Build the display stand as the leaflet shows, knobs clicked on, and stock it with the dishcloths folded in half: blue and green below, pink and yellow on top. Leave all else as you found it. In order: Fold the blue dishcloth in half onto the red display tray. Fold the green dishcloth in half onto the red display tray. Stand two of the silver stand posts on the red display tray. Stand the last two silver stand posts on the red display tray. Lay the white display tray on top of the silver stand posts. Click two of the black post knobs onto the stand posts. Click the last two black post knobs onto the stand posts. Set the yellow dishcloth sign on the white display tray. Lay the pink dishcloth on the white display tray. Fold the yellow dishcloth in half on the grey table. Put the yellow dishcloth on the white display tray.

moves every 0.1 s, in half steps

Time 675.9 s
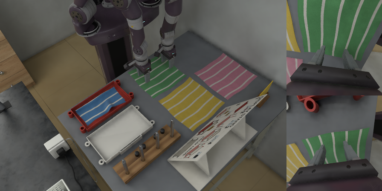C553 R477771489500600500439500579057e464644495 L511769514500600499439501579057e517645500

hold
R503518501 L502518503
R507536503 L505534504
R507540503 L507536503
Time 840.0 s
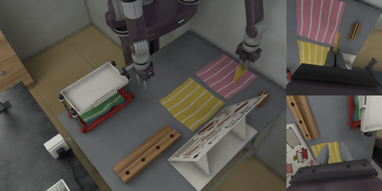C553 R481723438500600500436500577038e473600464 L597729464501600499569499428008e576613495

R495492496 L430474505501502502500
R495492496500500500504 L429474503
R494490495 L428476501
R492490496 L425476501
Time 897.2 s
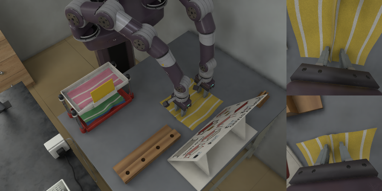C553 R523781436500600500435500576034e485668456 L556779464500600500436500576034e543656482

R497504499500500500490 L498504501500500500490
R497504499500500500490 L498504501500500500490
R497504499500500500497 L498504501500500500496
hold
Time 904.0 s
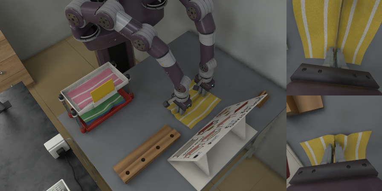C553 R523781436500600500435500576012e485668456 L556779464500600500436500576012e543656482

hold
hold
hold
R495504503501500502513 L496504505500500500513
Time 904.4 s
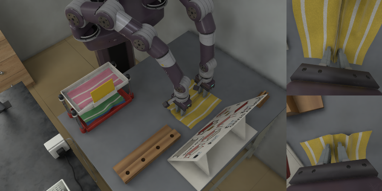C553 R524781436501600500435500576024e485668456 L556779464500600499436501576024e543656482

hold
hold
L495504506503500501500
R493504505500500500513 L495504506503500501513
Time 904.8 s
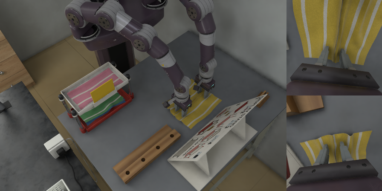C553 R524781436500600500435500576037e485668456 L557779463500600500435501576036e543656482

hold
hold
hold
R493504505500500500513 L495504503500500500514
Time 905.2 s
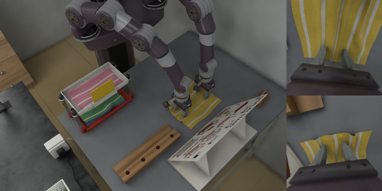C553 R524781436500600500435500576049e485668456 L556779464500600500436500576049e543656482

hold
R496504501
hold
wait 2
R496498501 L496496505
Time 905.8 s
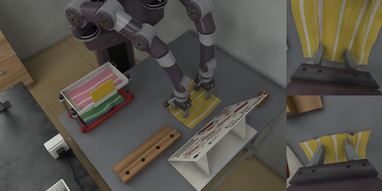C553 R523781436500600500435500576061e485667456 L556779464500600500436500576062e542656482

R496492501 L496490505
R497488499 L498488501
R498488501500500500490 L497490499500500500488
R498492504
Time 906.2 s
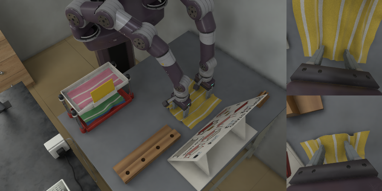C553 R523779436500600500435500576054e485665456 L556777464500600500436500576063e542654482

R496496505500500500485 L497496499500500500477
R496498505
R496498505 L500498500
R496502505 L500500500
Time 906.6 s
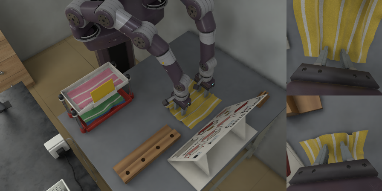C553 R523779437500600500435500576039e485665456 L556777464500600500436500576040e542654482

R497506502 L498504501
R498510501 L497510499
R498512501 L497512499
L498506501
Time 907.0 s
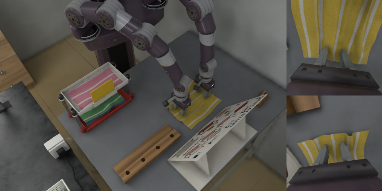C553 R523781437500600500435500576039e485667457 L556779464500600500435500576039e543656482

hold
hold
hold
R497502499500500500490 L498502501500500500490
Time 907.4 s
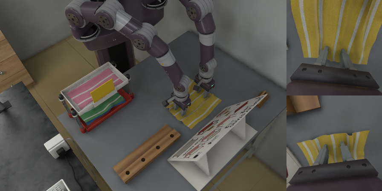C553 R523781437500600500435500576037e485667457 L556779464500600500436500576040e543656482

hold
hold
hold
R498502501500500500490 L497502502500500500490
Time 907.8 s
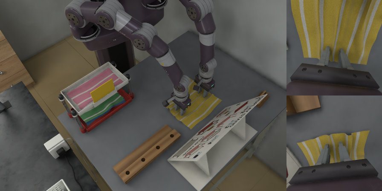C553 R523781437500600500435500576021e485667456 L556779464500600500436500576021e543656482

hold
L497502502500500500497
hold
R498504501500500500490 L498502501500500500491
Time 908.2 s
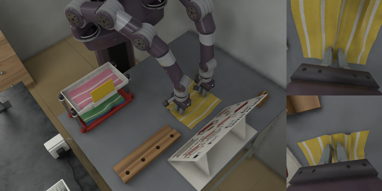C553 R523781437500600500435500576011e485667457 L556779464500600500436500576011e543656482

hold
R496502501500500500497
hold
R496504501500500500495 L498502501500500500495
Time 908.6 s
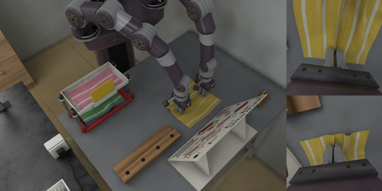C553 R523781437500600500435500576002e485667457 L556779464500600500436500576003e543656482

L498502501500500500495
hold
hold
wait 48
R496476501 L497476502
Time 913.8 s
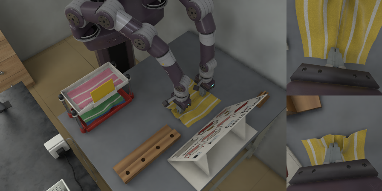C553 R523781437500600500435500576002e485667457 L556778464500600500436500576003e543656482

R494448502 L497448502
R496430501 L498430501
R495430503 L497430502
R494432502 L498430501
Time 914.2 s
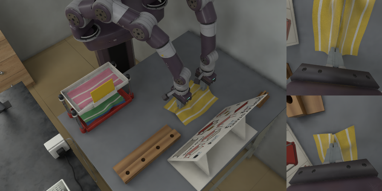C553 R523767437500600500435500576002e485654457 L556765464500600499436501576003e542644483

R496432501 L498432501
R497432499 L498432501
R497432499 L500432500
R496434501 L500434500
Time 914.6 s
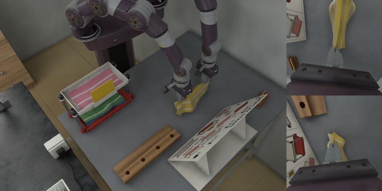C553 R523753437500600500435500576002e483642457 L556751464500600499436501576003e540631486

R494434502 L498434501
R493434505 L495434503
R490434507 L493434507
R486434512 L489434515
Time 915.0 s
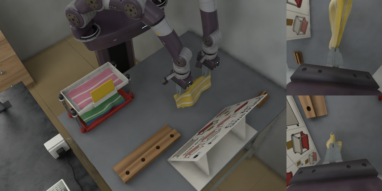C553 R522739438500600500435500576002e480630459 L555737465500600499436501576003e536620490

R482436520 L483434521
R475436527 L476434529
R471436532 L472434534
R467436537 L467436537
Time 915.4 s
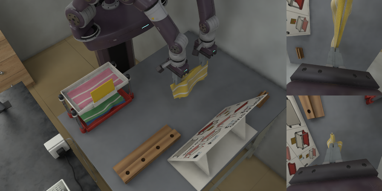C553 R518726444500600500435501576002e475617464 L551724471500600499436501576003e531607497

R462436541 L464436542
R459438546 L460436547
R456438550 L458436551
R454436553 L455436555
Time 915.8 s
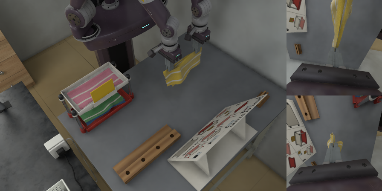C553 R510712453501600499435501576002e466604471 L543711480500600499436501576003e522595508

R453438555 L454436556
R449438557 L451438559
R451444556 L452442557
R469464536 L468462539
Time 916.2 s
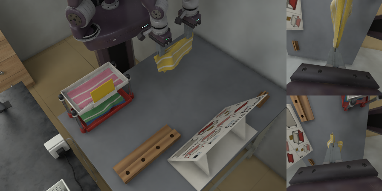C553 R501700465501600499435501576002e454593479 L533698492501600499436501576003e511585523

R487486514
hold
hold
R499500498
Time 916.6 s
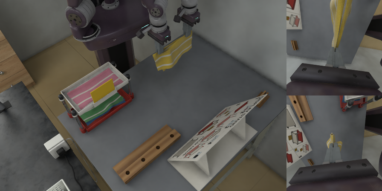C553 R501700465500600500435500576002e453592480 L533698492500600500436500576003e509584525

L497498502
B494496500
B482489500
B469480500
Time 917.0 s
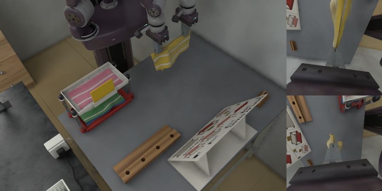C553 R497700467499600500435499576002e449592481 L529699494499600500435499576003e506584526

B460474500
B456472500
B458474499
B467479499
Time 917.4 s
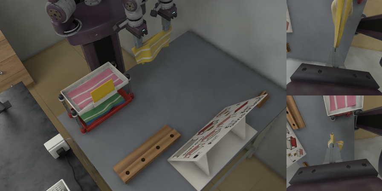C553 R475699477500600500435500576002e430592490 L507697504501600500436501577003e487584535

B480487500
hold
hold
hold
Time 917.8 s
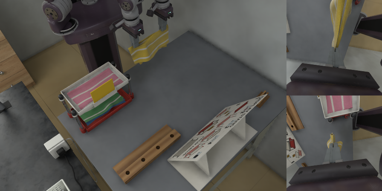C553 R473700477500600500435500576002e425592492 L506698505500600500436500576003e482584537

hold
hold
hold
hold
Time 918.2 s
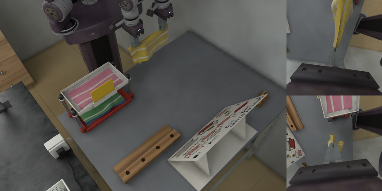C553 R472699478500600500435500576002e425592492 L505698505500600500436500576003e482584537

hold
hold
hold
hold
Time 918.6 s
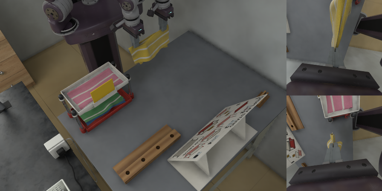C553 R473700478500600500435500576002e425592492 L506698505500600500436500576003e482584537

hold
hold
hold
hold
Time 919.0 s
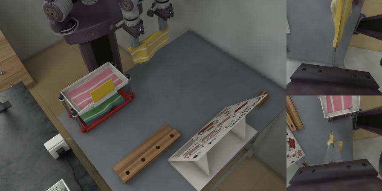C553 R473700478500600500435500576002e425592492 L505698505500600500436500576003e482584537

hold
hold
hold
hold
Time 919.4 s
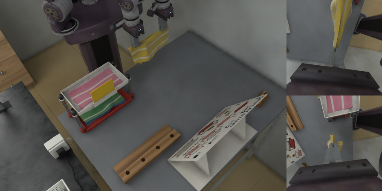C553 R473700478500600500435500576002e425592492 L505698505500600500436500576003e482584537

hold
hold
hold
hold
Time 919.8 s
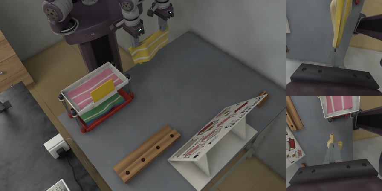C553 R473700478500600500435500576002e425592492 L505698505500600500436500576003e482584537

hold
hold
hold
hold
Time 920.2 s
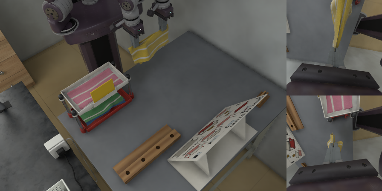C553 R473700478500600500435500576002e425592492 L505698505500600500436500576003e482584537

hold
hold
hold
hold
hold
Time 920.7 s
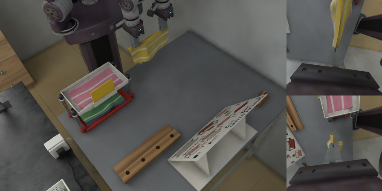C553 R473700478500600500435500576002e425592492 L505698505500600500436500576003e482584537

hold
R493498497 L493498497
R469498480 L469498480
R441498461 L442498462
R426498449 L428498452
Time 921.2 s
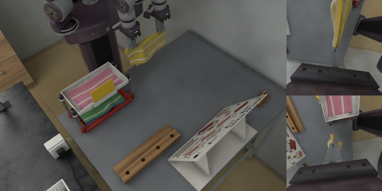C553 R467699474500600500435500576002e421591491 L500698501500600500436500576003e480584536

R425496447 L427498451
R428498448 L430498451
R431498450 L434500453
R434498451 L437500454
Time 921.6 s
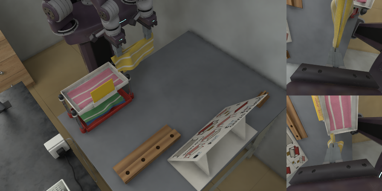C553 R452699463501600501435500576002e413589488 L485698490501600500436501576003e475585530

R435498452 L438500456
R435500452 L438498456
R435500452 L439498457
R438498453 L439500457
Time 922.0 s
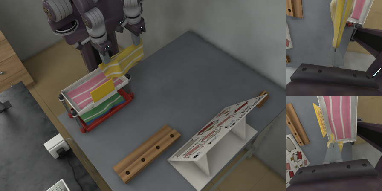C553 R439699453501600501435499576002e407588485 L472698480501600500435501576003e470587524

R441498453 L442502458
R441500453 L444502458
R443500452 L444502458
R444500454 L445502460
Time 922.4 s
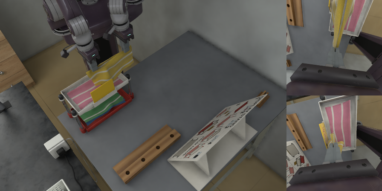C553 R427699443501600502435499576002e403588481 L460698471501600500436501576003e465590517

R445500455 L447502459
R447502454 L450502459
R448502456 L450502459
R450500456 L451504461
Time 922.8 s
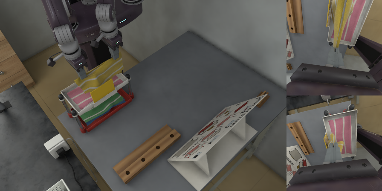C553 R415700433501600502435499576002e400589476 L449699461500600500435501576003e460594510

R453500460 L456504465
R470500474 L474502479
L492500496
L502500506
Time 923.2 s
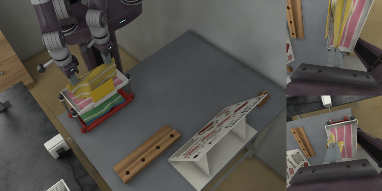C553 R408700427500600502435499576002e398590472 L442699455500600499436501576003e456597506

hold
hold
R500498500
hold
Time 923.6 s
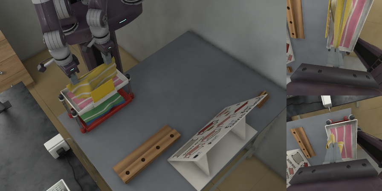C553 R409700427500600501435499576002e398590472 L442699455500600499436501576003e456597506

hold
hold
hold
hold
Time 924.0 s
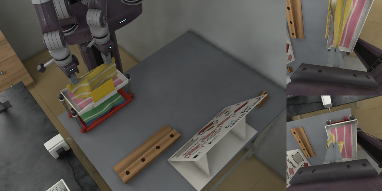C553 R409700427500600501435499576002e398590472 L442699455500600499436501576003e456597506

hold
hold
hold
R497496509492500506500 L499498513
R491492516488500511500 L494494519
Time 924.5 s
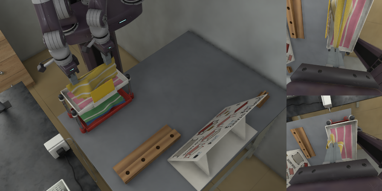C553 R408700427499600500435500576002e398590473 L442699455500600499436501576003e456597507

R489490520489500512500 L489492522
R486490519489502512500 L489492522
R488492518489502515500 L489494520
R490494517490500514500 L491494518
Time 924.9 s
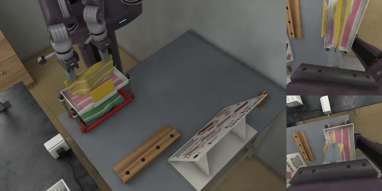C553 R406699431490599492436500576002e398588479 L439698459500600499435501576003e455595509

R495496511493500507500 L496496515
hold
R499498503
hold
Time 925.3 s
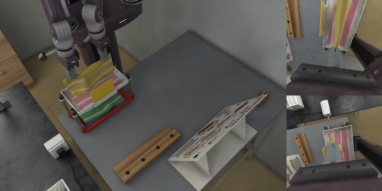C553 R405698432488599489435500576002e398587481 L438697460500600499436501576003e455595510

hold
hold
hold
hold
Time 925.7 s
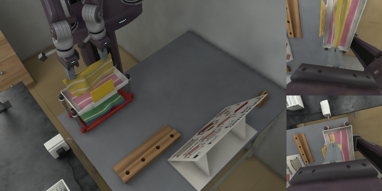C553 R405698432488599489435500576002e398587481 L438697460500600499436501576003e455595510

hold
hold
hold
hold
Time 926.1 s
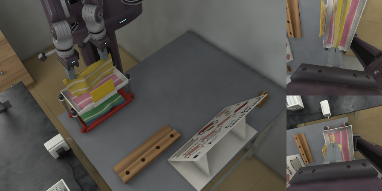C553 R405698432488599489435500576002e398587481 L438697460500600499436501576003e455595510

hold
R472498537e490482517 L474500540e500502500
R452498560 L454500563
R486496522 L488498525
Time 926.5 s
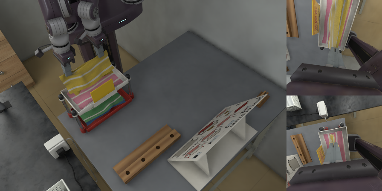C553 R399698439488599489435501576002e395585485 L432697467500600499436501576003e453593513

R528496471499500503500 L531498474
R513500486 L515500490
R478502528 L478502532503500501500
R492498513 L494500516
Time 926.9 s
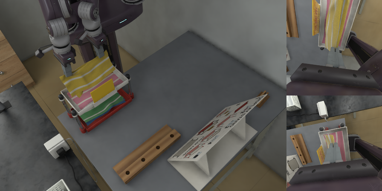C553 R400698438487599489435500576002e395585484 L433697466500600500436500577003e453593513

R526494475 L528496478
R510498493 L512500496
R472502534 L476502536
R479500529 L481500533
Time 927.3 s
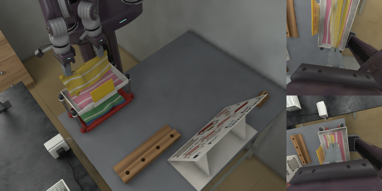C553 R399698439487599489435500576002e395585485 L432697466500600500436500576003e453593513

R509496496 L510498498
R533496467 L534500469
R538500457 L540502460
R527500469 L531500474
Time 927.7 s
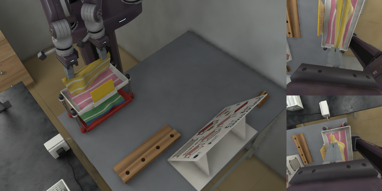C553 R404698432487599490435499576002e398586480 L437697460499600500436500576003e454595510

hold
R501496504
hold
hold
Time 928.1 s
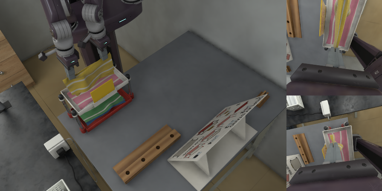C553 R405698432487599489435500576002e398586480 L438697460500600499436500576003e455595510

hold
hold
hold
hold
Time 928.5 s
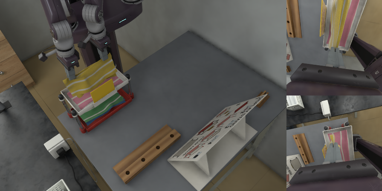C553 R405698432487599489435500576002e398586479 L438697460500600499436500576003e455595510

hold
hold
hold
hold
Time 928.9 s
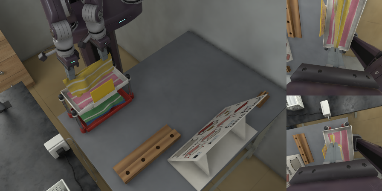C553 R405698432487599489435500576002e398586479 L438697460500600499436500576003e455595510

hold
hold
hold
hold
